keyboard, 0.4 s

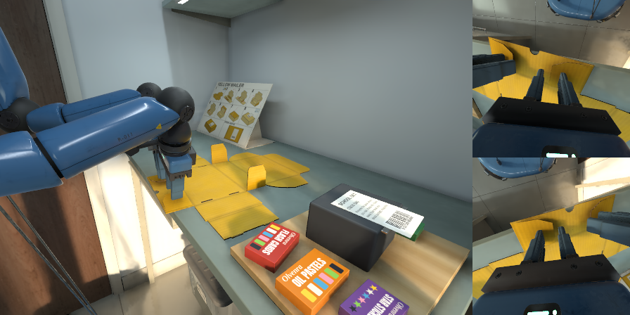R -154 270 513, -16 95 27, -49 -31 82, 29. L -207 270 604, 16 95 -26, -48 31 82, 30. Base. Camera 298, 0 34 94, 100 -1 0

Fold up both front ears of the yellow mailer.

R> d2 r43 s8 i2 l6 L> a5 r43 w7 i4 l4
